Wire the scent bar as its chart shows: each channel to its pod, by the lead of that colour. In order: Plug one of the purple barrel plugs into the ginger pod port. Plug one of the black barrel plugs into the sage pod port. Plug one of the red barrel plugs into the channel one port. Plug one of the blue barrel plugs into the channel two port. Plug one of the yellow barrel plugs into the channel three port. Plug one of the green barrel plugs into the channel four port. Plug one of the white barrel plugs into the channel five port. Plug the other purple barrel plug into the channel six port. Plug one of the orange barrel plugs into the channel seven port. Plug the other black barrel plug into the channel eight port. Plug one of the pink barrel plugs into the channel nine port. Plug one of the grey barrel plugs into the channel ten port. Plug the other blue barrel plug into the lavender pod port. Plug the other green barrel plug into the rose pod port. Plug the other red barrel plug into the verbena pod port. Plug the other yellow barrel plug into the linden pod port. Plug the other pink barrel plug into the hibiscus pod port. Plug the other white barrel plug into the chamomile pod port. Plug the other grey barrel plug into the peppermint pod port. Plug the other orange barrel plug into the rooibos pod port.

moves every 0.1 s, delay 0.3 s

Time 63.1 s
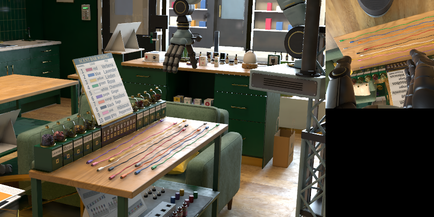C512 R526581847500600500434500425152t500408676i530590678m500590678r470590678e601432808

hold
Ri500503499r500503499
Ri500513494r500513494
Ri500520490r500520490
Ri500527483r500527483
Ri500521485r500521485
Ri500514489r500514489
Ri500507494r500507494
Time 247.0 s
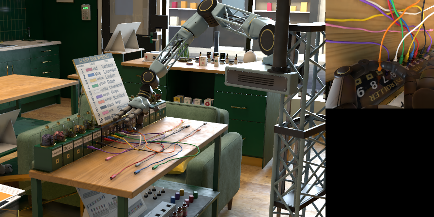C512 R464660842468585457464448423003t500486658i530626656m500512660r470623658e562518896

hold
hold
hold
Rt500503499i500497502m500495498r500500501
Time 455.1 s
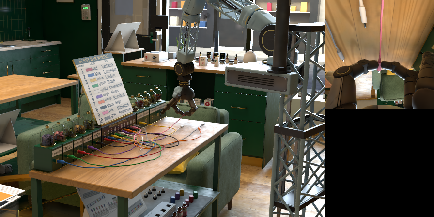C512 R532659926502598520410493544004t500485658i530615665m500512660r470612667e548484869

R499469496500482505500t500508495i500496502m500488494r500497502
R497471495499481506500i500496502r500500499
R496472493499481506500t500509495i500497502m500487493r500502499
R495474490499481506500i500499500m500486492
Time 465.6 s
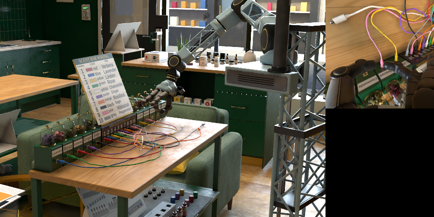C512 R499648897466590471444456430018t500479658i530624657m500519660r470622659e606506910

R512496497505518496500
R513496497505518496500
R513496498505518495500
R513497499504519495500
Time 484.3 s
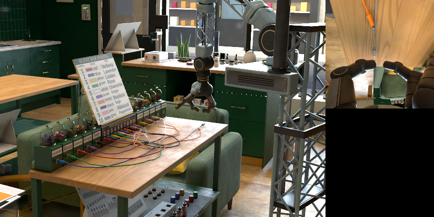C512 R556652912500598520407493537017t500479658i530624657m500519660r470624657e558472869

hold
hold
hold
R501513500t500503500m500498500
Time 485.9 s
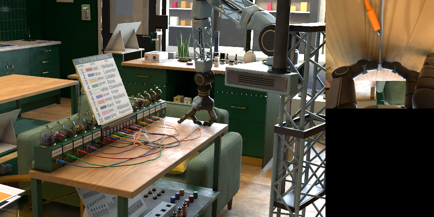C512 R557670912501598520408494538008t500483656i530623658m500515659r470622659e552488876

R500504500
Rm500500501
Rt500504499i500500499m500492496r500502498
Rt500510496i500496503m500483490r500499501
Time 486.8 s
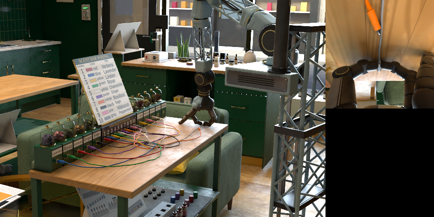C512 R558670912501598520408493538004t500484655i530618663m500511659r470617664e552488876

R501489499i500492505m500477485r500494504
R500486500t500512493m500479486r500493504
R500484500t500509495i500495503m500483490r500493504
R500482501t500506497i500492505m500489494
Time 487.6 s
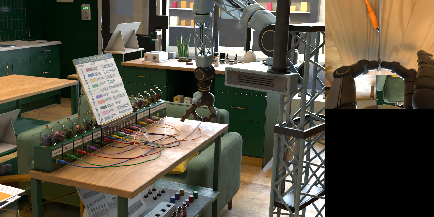C512 R557662912501598520408493538004t500485657i530603673m500512660r470600675e555480873

R500500500t500506497i500499500
hold
Ri500497501
hold
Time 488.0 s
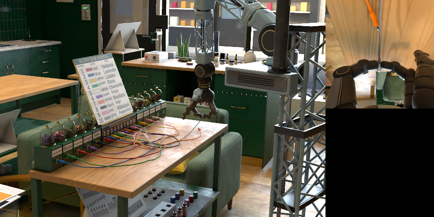C512 R557659912501598520408493538004t500485657i530599675m500512660r470598675e555478872

R498494500500498501500i500497501
R495485501500493502500
R492478503501488504500t500507496i500498501m500489494
R490479505501484505500t500508495m500486492
R487483505500482506500t500510494m500484490
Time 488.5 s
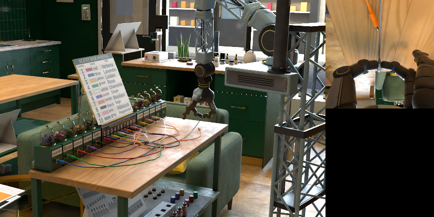C512 R557658912500598520407493536004t500485657i530596676m500512660r470598675e556478872

R485486505499482506500t500511493m500482488
R483488505499482506500t500513492m500479487
R482491505499481506500t500514491m500477485
R480495505498481507500
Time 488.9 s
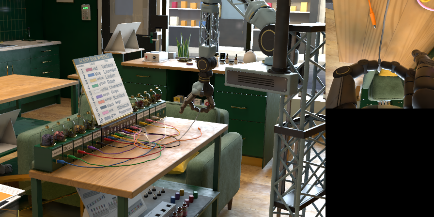C512 R551649913488597519402485512004t500485656i530595676m500512659r470598675e570469876

R480497506498481507500t500516491m500476485
R480498507497481507500
R480500506497482506500
R480501506497483506500
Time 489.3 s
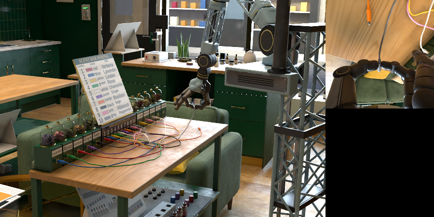C512 R543647915476596513404478486003t500485657i530594677m500512660r470598675e587469885

R479502506497482506500e558534534
R479503506496481506500e561542534
R479504507495481506500e559550533
R479505507495481506500e554557530
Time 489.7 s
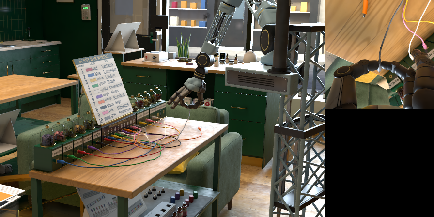C512 R534647917467594502412470464003t500486657i530594677m500512660r470598675e607478897

R478506507495482506500
R478508506495482506500
R479509506495482505500
R479510507495481505500
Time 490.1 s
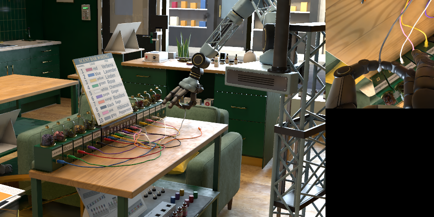C512 R525648919462592487426462444003t500486657i530594677m500512660r470598675e627499909

R479511507494481504500
R479513507494482503500
R478516507495483503500
R478518506496486502500
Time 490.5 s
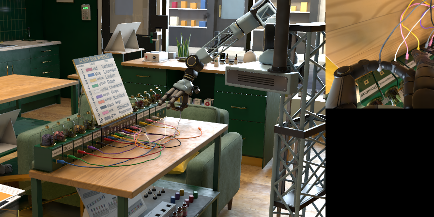C512 R517652922462588471446454430003t500486657i530594677m500512660r470598675e632522915

R481518505497492501500
R485513504499497501500
R493507502t500513492i500499500m500479487r500499500
Rt500509494i500496501m500484491r500497501
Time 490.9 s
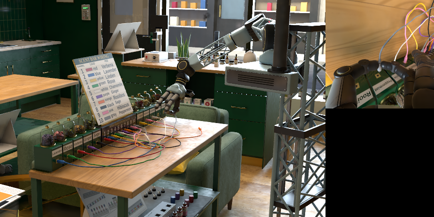C512 R510658924467585459461448424003t500486657i530594677m500512660r470598675e626537916

Rt500506496m500488494
Ri500499500r500497501
Ri500502499
Ri500505498r500506497
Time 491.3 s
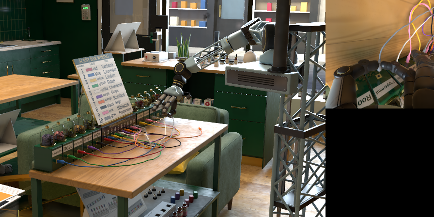C512 R507660925467584458462447424003t500486657i530592677m500512660r470596676e622542916

Ri500514493r500515492
Ri500515492r500515491
Ri500515491r500515491
Ri500515491r500514490
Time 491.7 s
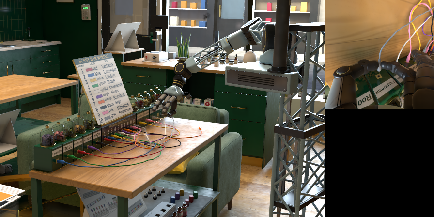C512 R507660925467585458462447424004t500485657i530597675m500512660r470601674e622542916

Ri500513491r500514489
Ri500510493r500511491
Ri500509493
hold
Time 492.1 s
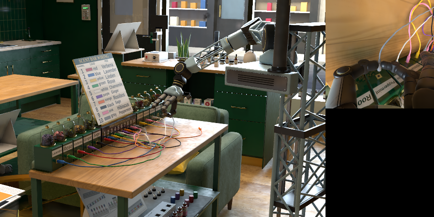C512 R507660925467585458462447424004t500485657i530616664m500512660r470619661e622542916

hold
R497500502500498498500
R494499504500497497500
R492499504500497497500
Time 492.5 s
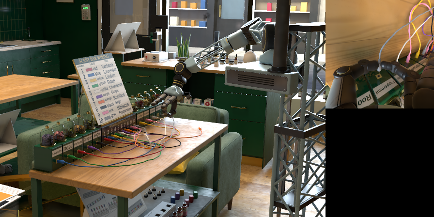C512 R507660925467585458462447424004t500485657i530625657m500512660r470626656e622542916

R493500504500498498500
R495500503
R496500502
R497499501
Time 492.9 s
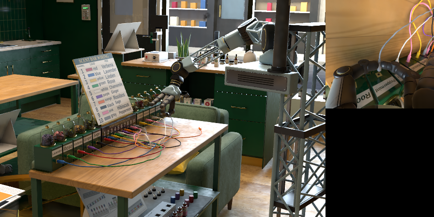C512 R505660926471585457463449423004t500485657i530625656m500512660r470626656e618542916

R497499501
R497500502
R497500502
hold
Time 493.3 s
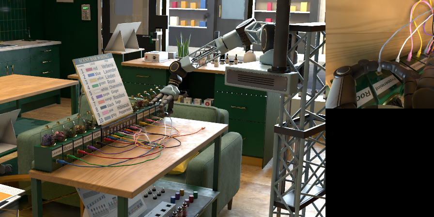C512 R503660927471586457463449423004t500485657i530625656m500512660r470626656e615543916

hold
hold
R499499501500499500500t500503499i500498502m500494497r500497502
R499499501500498499500t500507497i500494505m500489494r500494505
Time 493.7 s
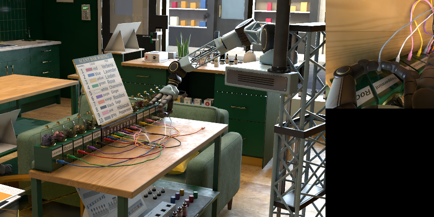C512 R503660927471586457463449423004t500485657i530625656m500512661r470626656e614543916

R498500501500498499500t500511494i500493506m500482489r500493506
R499500501500499500500t500514491i500493506m500477485r500492506
Rt500515490i500492506m500475483r500492506
Rt500516490i500492506m500474482r500492506
R499500501t500516489i500492506r500492506
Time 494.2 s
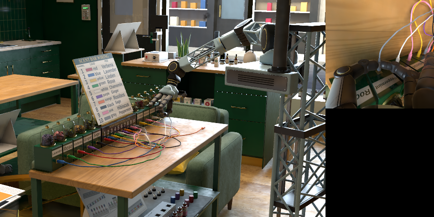C512 R502660927473586456464449422004t500485658i530619662m500512661r470620661e612543916

Ri500492505
R497500502
R496500502
R494500503i500495503
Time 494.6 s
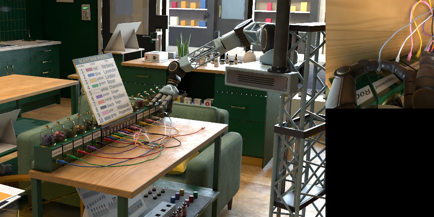C512 R502660927473585456465448422003t500485658i530609669m500511661r470618662e613544916

R493500503i500494503r500492506
R492500504
R490500505
R490500505i500497501
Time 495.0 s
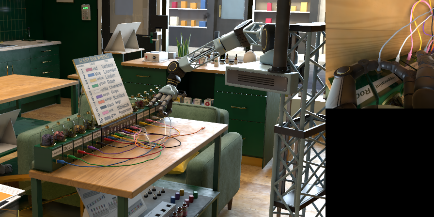C512 R502660928473585455465448422003t500485658i530602673m500511661r470618662e612544916

R491500504i500496501
R491500504
R492500504e495501499
R495500502
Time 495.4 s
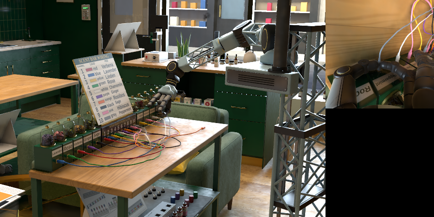C512 R501660928472585455465448422003t500485658i530597675m500512661r470618663e610545915

R498500501
R500500500
R500500499
R499500500
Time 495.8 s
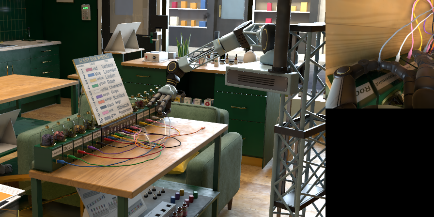C512 R500660928472585456466448422003t500485658i530595676m500512661r470617663e612546915

R497500501
R495500501
R494500502
R495500502
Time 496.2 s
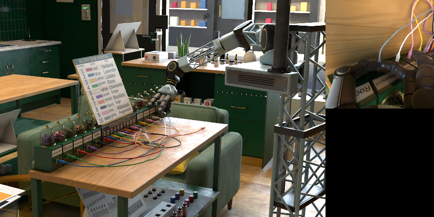C512 R500660928472585456466448422003t500485658i530595676m500511661r470617663e612545916

R496500502
hold
hold
R497500501t500509495m500486492r500496503
R498500501t500501500m500499500r500500501
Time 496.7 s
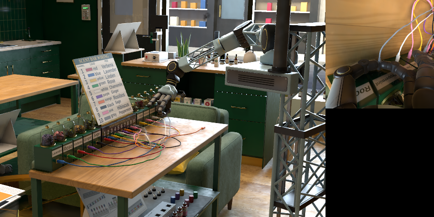C512 R500660928472585456466448422003t500485658i530595676m500512661r470617663e611546915

Rt500499500m500501500
hold
Rt500498500m500501500
Rt500498500i500502499m500502500r500499500
R500497502t500495500i500504498m500506500r500500499
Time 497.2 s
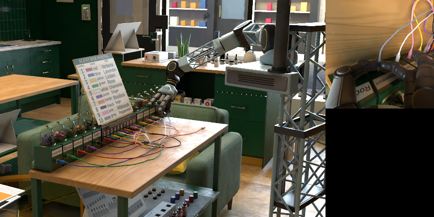C512 R500660929472585456466448422005t500484658i530595676m500513661r470618663e611545916

R503492503t500494500i500516492m500508499r500504497
R507487505t500496500i500520489m500505499r500503498
R511484505i500516490m500502499r500505496
R514484504i500513490r500504496
R514486503i500509492m500499500r500503497
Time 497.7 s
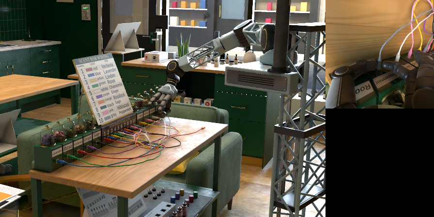C512 R501659929472585456465449421014t500480658i530601673m500518661r470619661e612544916

R509491502i500507494
hold
Rt500501500
hold
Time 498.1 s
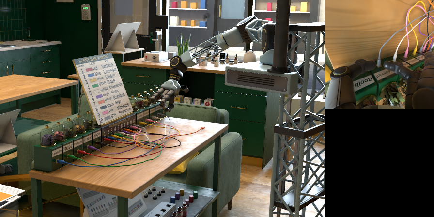C512 R506652931472586457465449422018t500478658i530622659m500519660r470624657e617538916

hold
R509495494501505500500
R518492488503510499500e529475500
R524489485504515499500
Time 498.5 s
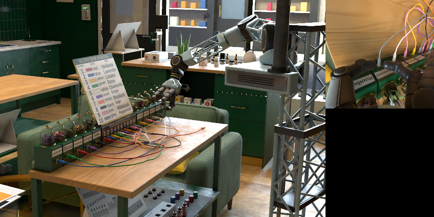C512 R506652931473586456464449422017t500479658i530624657m500519660r470624657e617538916

R522491484505518498500
R519493485505519498500
R519493484505519497500
R521494485505520497500
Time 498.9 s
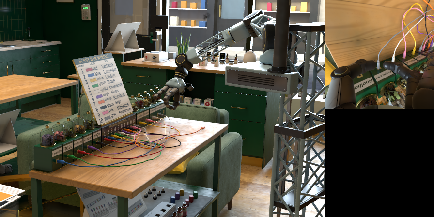C512 R513649927468588464452452426017t500479658i530624657m500519660r470624657e628525915

R519495484505520497500
R518497483505519497500
R517497484505519496500
R517497485504518496500
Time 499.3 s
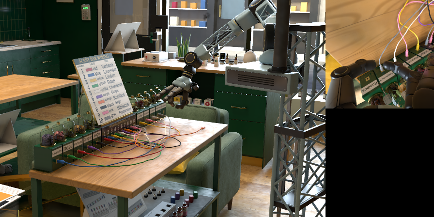C512 R521647921464591481431460440017t500479658i530624657m500519660r470624657e629504911

R515497486503516496500e453454473
R514498487503515496500e450460471
R512499488503514495500
R511499487503513495500
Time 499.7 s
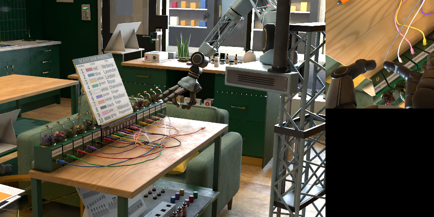C512 R528646915465593495416466458017t500479658i530624657m500519660r470624657e613483901

R511499487502513495500
R512499488502514496500
R513500488502515495500
R513501486502516495500e450488466
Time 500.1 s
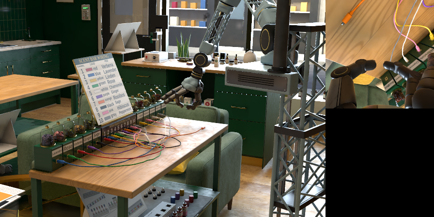C512 R533646910470595505408472474017t500479658i530624657m500519660r470624657e593471889

R514502484502518494500e451491465
R517503484502519493500e451494464
R517503484502519493500e452497463
R516505483501520493500e455501465
